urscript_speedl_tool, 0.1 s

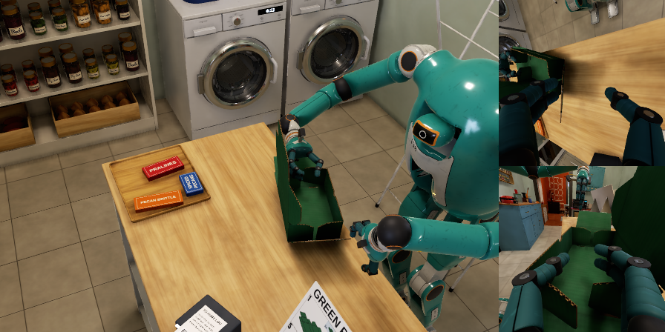R 189 1108 1250, 22 10 -97, -97 -12 -23, 36, tips 0 -27 145, 12 26 147, -12 26 146. L 287 1038 880, -9 85 51, 16 52 -84, 70, tips 0 44 146, 12 -43 146, -12 -43 147. Base. Camera 2044, 0 65 76, 100 0 0

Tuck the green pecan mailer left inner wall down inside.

speedl(in_tool([0.000, 0.000, 0.000, 0.00, 0.00, 0.00]), a=5) # right
rq_move(138) # right
set_thumb([0.000, -0.030, 0.000]) # right
set_index([0.000, 0.020, 0.000]) # right
set_middle([0.000, 0.030, 0.000]) # right
speedl(in_tool([-0.122, 0.054, 0.061, 0.01, 0.17, 0.27]), a=5) # left
rq_move(114) # left
set_thumb([0.000, 0.000, 0.000]) # left
set_index([0.000, 0.000, 0.000]) # left
set_middle([0.000, 0.000, 0.000]) # left
set_base([0.000, 0.000, 0.00])
